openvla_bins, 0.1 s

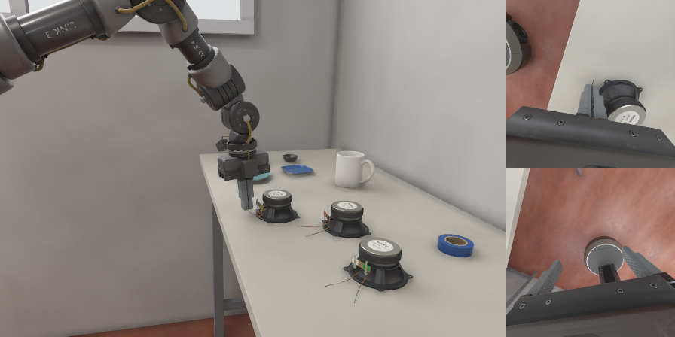R -213 80 193, -1 96 27, -54 22 -81, 110. L -15 84 900, 7 96 26, 91 -17 37, 1. Camera 1192, 1 -96 -27

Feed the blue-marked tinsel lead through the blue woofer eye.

128 128 128 128 128 128 255 128 128 128 130 162 140 12
